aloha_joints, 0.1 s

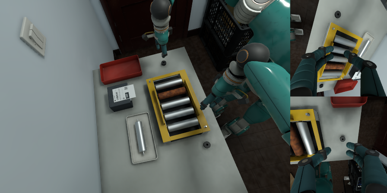R joints 93 109 -75 125 -78 83 -34, 358 -402 958, -3 -6 -100, -32 -94 7, 38, tips 0 -28 146, 12 27 147, -12 27 147. L joints 119 29 -77 117 -99 94 115, 380 -57 978, 38 2 -92, 92 3 38, 25, tips 0 22 146, 12 -20 147, -12 -20 147. Torso joints 439. Base. Camera 634 30 1547, -12 -41 -90, -84 52 -13
[2.076, 0.504, -1.337, 2.039, -1.732, 1.636, 2.011, 0.20, 0.000, 0.022, 0.146, 0.012, -0.020, 0.147, -0.012, -0.020, 0.147, 1.618, 1.902, -1.302, 2.177, -1.363, 1.457, -0.587, 0.30, 0.000, -0.028, 0.146, 0.012, 0.027, 0.147, -0.012, 0.027, 0.147, 0.439, 0.000, 0.000, 0.000]

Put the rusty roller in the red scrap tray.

[2.058, 0.386, -1.370, 1.961, -1.805, 1.532, 1.824, 0.22, 0.000, 0.022, 0.146, 0.012, -0.021, 0.147, -0.012, -0.021, 0.147, 1.567, 1.955, -1.342, 2.165, -1.391, 1.391, -0.666, 0.30, 0.000, -0.028, 0.145, 0.012, 0.028, 0.146, -0.012, 0.027, 0.147, 0.439, 0.000, 0.000, 0.000]
